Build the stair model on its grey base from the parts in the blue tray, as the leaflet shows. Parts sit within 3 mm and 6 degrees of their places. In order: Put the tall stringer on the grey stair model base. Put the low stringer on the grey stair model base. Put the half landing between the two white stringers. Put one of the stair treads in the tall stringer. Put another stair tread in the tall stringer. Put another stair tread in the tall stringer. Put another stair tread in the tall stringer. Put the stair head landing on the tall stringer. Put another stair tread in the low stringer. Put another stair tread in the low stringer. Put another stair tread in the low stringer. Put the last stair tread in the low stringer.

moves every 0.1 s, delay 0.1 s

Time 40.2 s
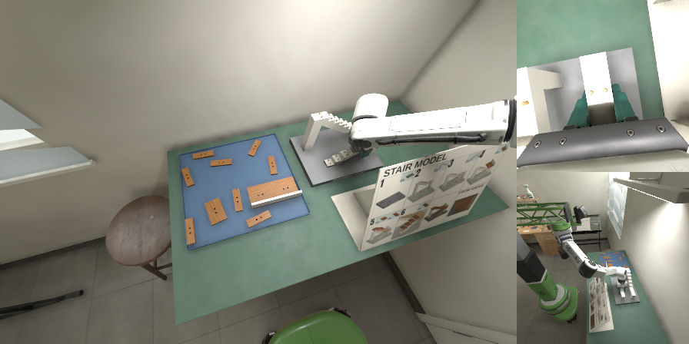C560 R599638353539591511529500404034e619537288 E483560

hold
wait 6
R500500500500500500514
hold
hold
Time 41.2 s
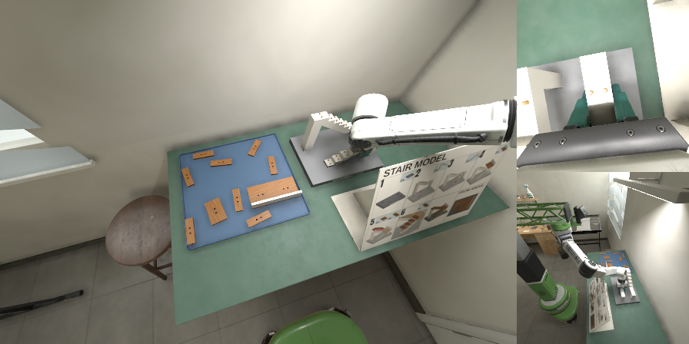C560 R599638353539591511529500404034e619537289 E483560

hold
hold
hold
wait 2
R495489498
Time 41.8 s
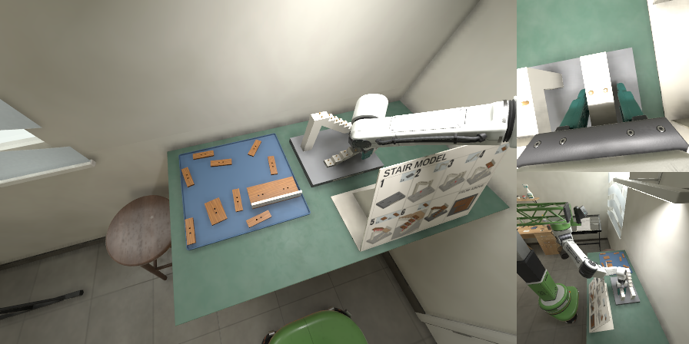C560 R599638353539591511529500404048e619537289 E483560

R490477497
R486464496
R482458492500500500493
R470467484e498477504
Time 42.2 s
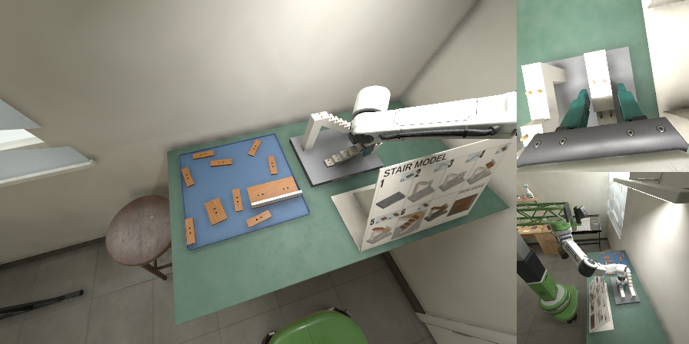C560 R595630352539591512529500404048e620532289 E483560

R459483477500500500486e492488509
R452496473
R450501473499501500491
R450504472
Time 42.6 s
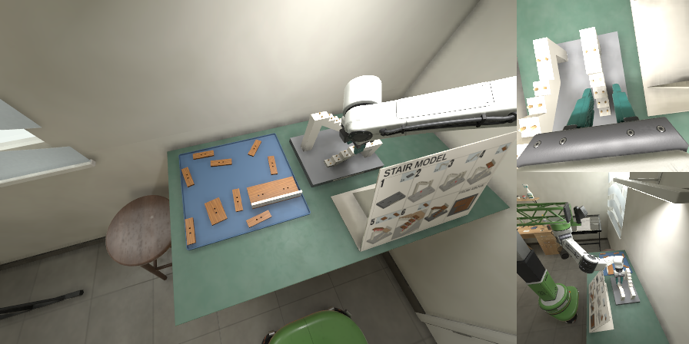C560 R577621342539591512529500404029e616527293 E483560

R450505473e476512518
R451505472500500500500e474512518
R450506473e472514518
R450506473e469516518
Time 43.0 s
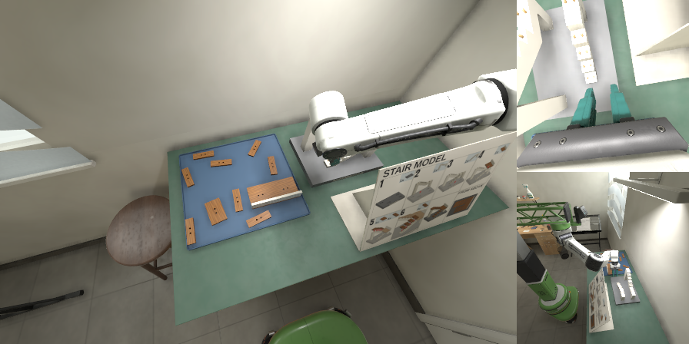C560 R559623332539591511528500404027e608531298 E483560

R451505473e465515518
R451505473e462515517
R450506473
R450508473
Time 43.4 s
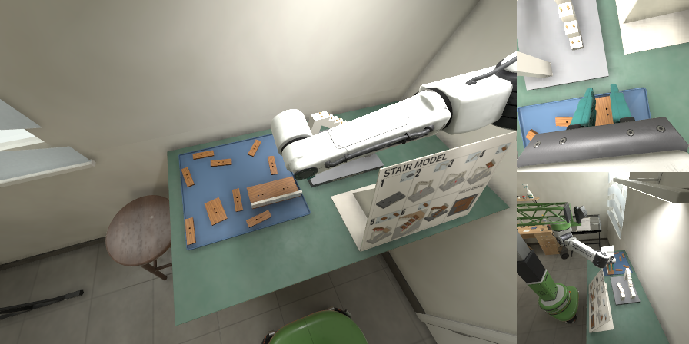C560 R536625319539591511528500404027e589539307 E483560

R451509473500501500500
R455509476
R461511479
R473512485e473512502
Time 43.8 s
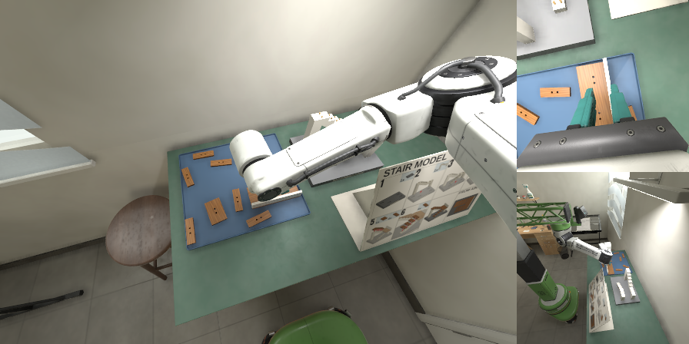C560 R518628310540591511527500404027e576546310 E483560

R485513491500500501500e484509500
R494508497
hold
hold
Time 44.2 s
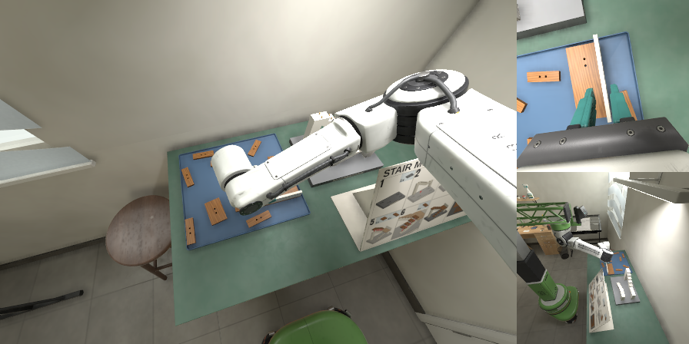C560 R510633305539591511527500404027e567550310 E483560

hold
hold
R504509501
R508519502
R512526502
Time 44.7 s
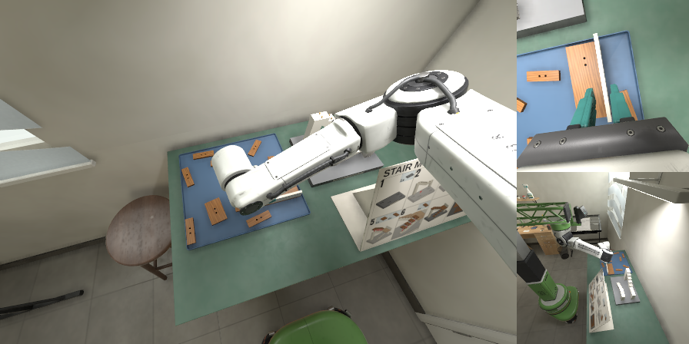C560 R511634306539591511527500404027e568551310 E483560

R512527503
R510523503
R507516502
R504509500
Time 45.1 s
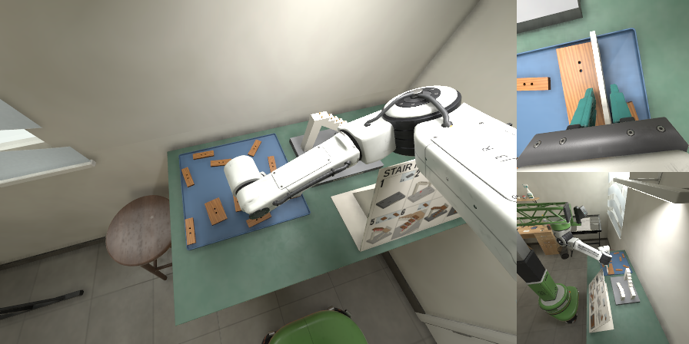C560 R516646307539591511527500404027e571557308 E483560

hold
hold
R500499500500500500473
hold
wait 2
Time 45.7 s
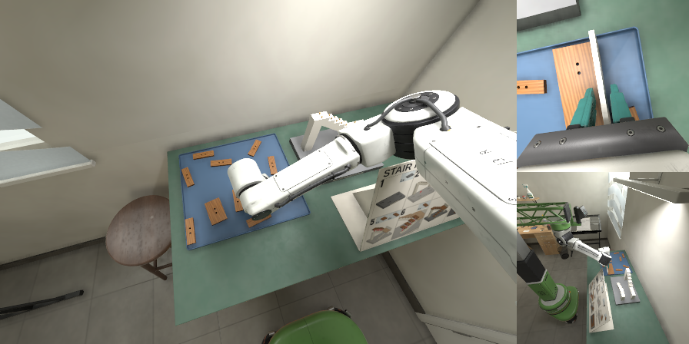C560 R516647307539591511527500404027e571557307 E483560

hold
hold
hold
hold
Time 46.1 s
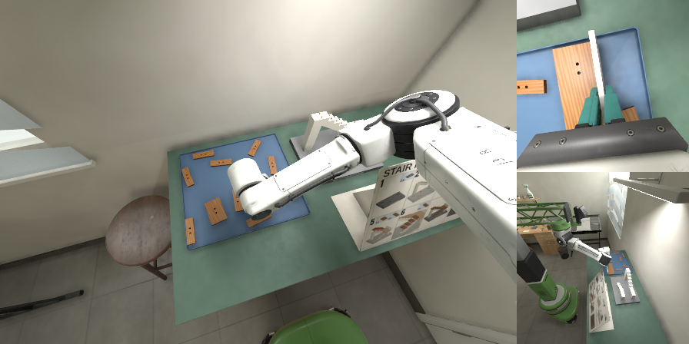C560 R516647307539591511527500404012e571557307 E483560

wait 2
R500488500
R500475500e503484505
R500461501500495500500e505473508
R500452501500490500500
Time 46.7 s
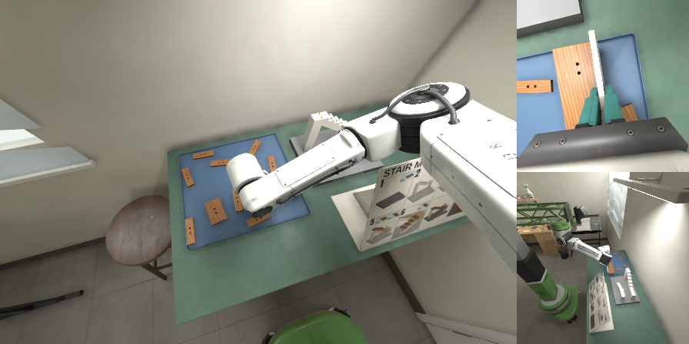C560 R516641307539591511528500404012e572554308 E483560

R500446502500487500500
R503444503500485499500
R507445506500484499500
R513446509500484499500e522457499
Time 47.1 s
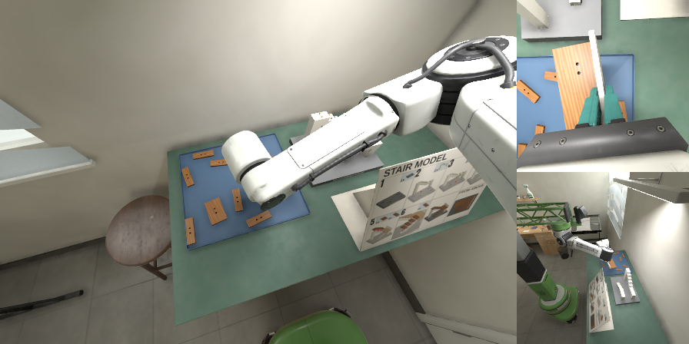C560 R518615308535591520549500413012e578536311 E483560

R521451515500484500500e531455494
R529457519500484500500
R536466523500484500500
R540474526500484499500
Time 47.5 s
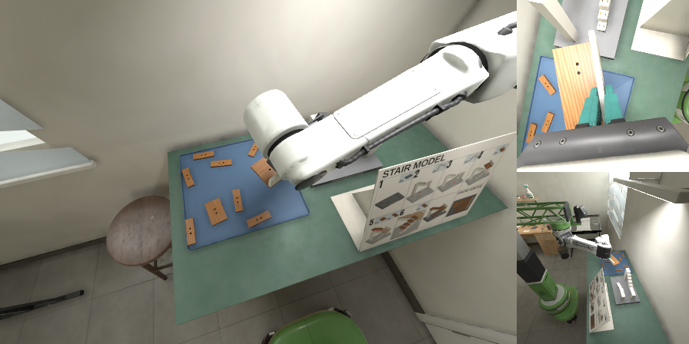C560 R529598316529592528568500427012e594519306 E483560

R544482529500484499500
R546488530500484500500
R547492530501484500500
R546494530501484500500
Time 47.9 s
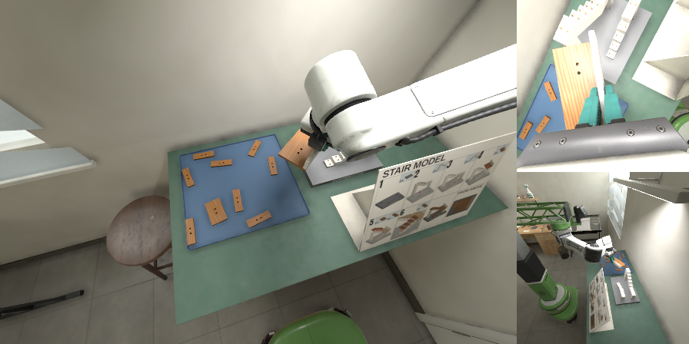C560 R545593327523592533582500442012e609513297 E483560

R546495530500484500500e536487462
R547495530500484500500e532488462
R547495530501484500500e526489465
R547494530501484500500e522491468
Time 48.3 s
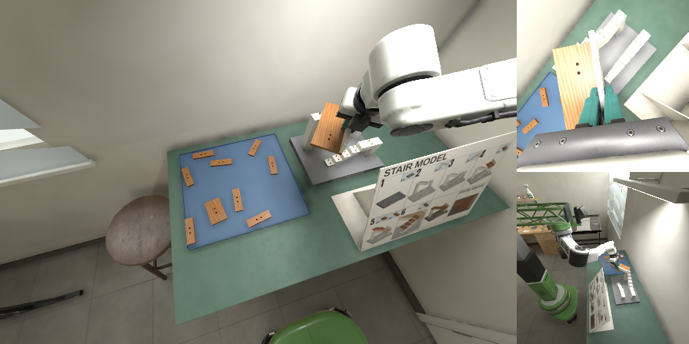C560 R567590341514591538594500466012e628506277 E483560

R547495530500484500500e518492472
R546496529500484500500e514495477
R546498529501483500500e510496482
R546503529501483500500
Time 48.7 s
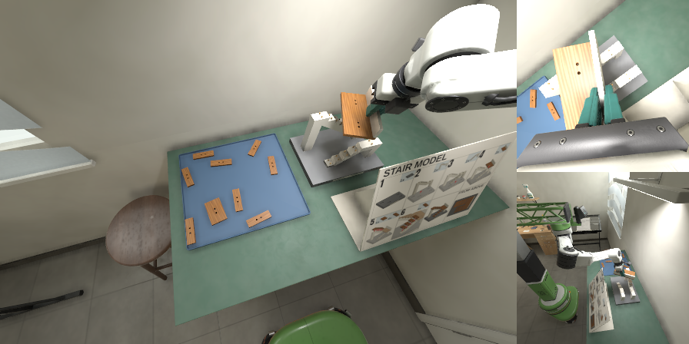C560 R586589354505592540599500489012e634503268 E483560

R545511528501484500500
R541520526500484500500
R533533521500484499500
R524542516501484500500
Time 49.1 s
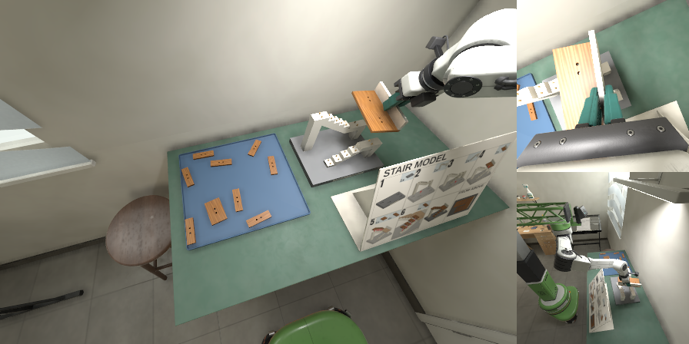C560 R603597365495592540599500512012e635509268 E483560

R514547508500486500500e500532508
R506545503500489500500e498530509
R500535500500493499500e498522506
R499524499
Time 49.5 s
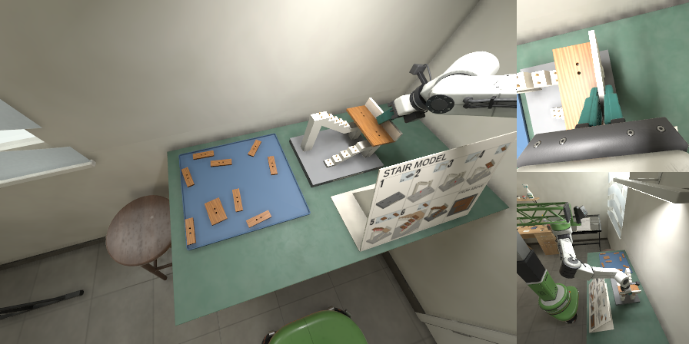C560 R607615367489591539596500528012e635521271 E483560

R499512499
R499504500
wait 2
R499500500
R498501500
